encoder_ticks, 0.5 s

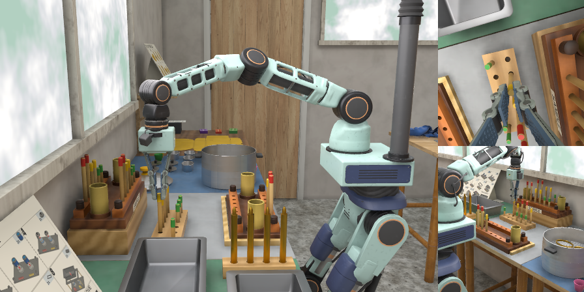R joints -1 66 51 55 -47 77 -49, 639 245 150, 0 0 -100, 100 1 0, 10. Torso joints 386. Base. Camera 490 1442 541, -2 -98 -21, -100 2 0
2038,2794,2629,2676,1519,2919,1496,10,386,0,0,2048

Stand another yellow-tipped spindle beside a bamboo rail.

2191,2635,2690,2980,1551,2846,1573,0,386,0,0,2048
